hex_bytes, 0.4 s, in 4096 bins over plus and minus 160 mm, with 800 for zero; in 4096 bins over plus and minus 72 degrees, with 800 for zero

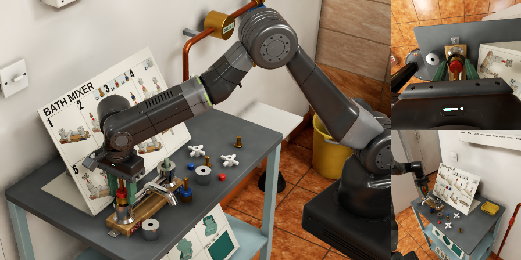R -175 950 1131, 0 100 0, -83 0 56, 43. Base. Camera 1046, 0 56 83, 100 0 0

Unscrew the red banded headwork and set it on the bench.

7FF7FB8007FB8089C79BC800800800
